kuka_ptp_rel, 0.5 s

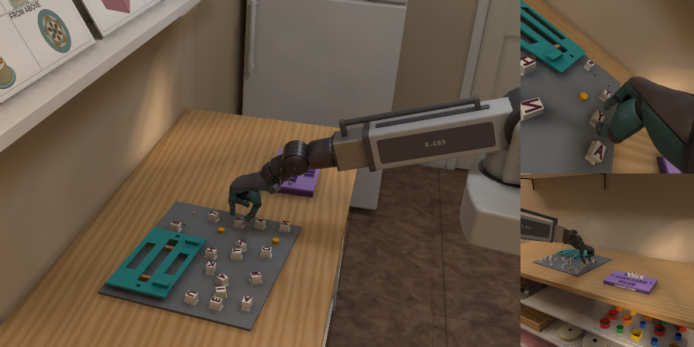R joints -11 72 55 -15 -29 21, 682 111 846, 12 0 -99, 99 0 12, 11, tips 15 26 122, 15 68 123, 7 36 87, -8 32 78, -18 32 70. Torso joints 699. Base. Camera 109 1528 1753, 31 -83 -46, -93 -37 5

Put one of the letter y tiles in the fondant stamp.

PTP_REL {A1 0.06, A2 -1.44, A3 3.8, A4 -0.64, A5 1.40, A6 0.70}
GRIP(3.7)
SET_thumb({thumb_x 0.3, thumb_y 3.2, thumb_z -0.9})
SET_index({index_x 0.1, index_y 1.4, index_z 0.4})
